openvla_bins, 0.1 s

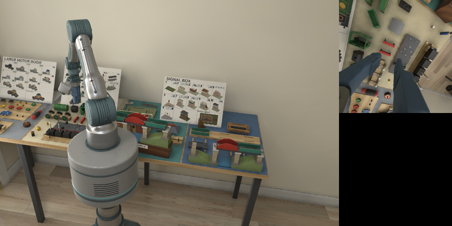R -591 -75 1879, -5 91 42, 0 42 -91, 36. Base. Camera 1102, 5 -86 -52

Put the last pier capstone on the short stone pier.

130 126 130 128 128 128 102 128 128 128
